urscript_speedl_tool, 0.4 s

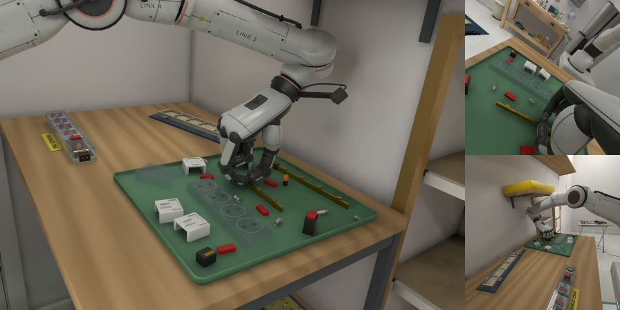R 53 355 709, -1 100 0, -90 -1 -44, 0, tips 24 56 154, 26 76 157, 10 63 89, -14 60 80, -31 59 72. Camera 365, 3 38 92, 100 -8 0

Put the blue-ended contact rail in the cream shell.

speedl(in_tool([-0.003, 0.001, -0.057, 0.00, 0.00, 0.00]), a=5)
rq_move(255)
set_thumb([0.000, 0.000, 0.000])
set_index([0.000, 0.000, 0.000])
set_middle([0.000, 0.000, 0.000])
set_ring([0.000, 0.000, 0.000])
set_little([0.000, 0.000, 0.000])
